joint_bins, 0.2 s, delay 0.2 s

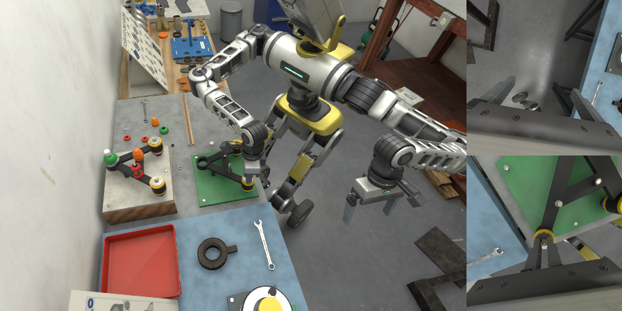R joints 82 -1 -87 84 -98 92 127, 388 90 97, 0 0 -100, -67 -74 0, 12. L joints 133 98 -113 129 -98 109 -92, 303 434 208, 13 22 -97, 87 -50 0, 110. Torso joints 324. Base. Camera 793 411 836, -45 -44 -78, -73 68 3

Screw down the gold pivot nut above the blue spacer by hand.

127 128 129 128 126 129 170 64 128 128 128 128 128 128 128 255 128 128 128 128
